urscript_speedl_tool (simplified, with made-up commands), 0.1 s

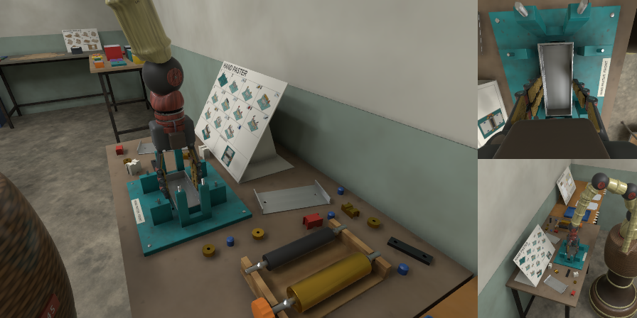R -158 390 564, 0 100 -1, -89 0 -45, 65. Base. Camera 433, -2 49 87, 100 3 0

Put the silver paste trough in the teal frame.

speedl(in_tool([0.004, 0.004, 0.004, 0.00, 0.00, 0.00]), a=5)
rq_move(104)
set_base([0.000, 0.000, 0.00])
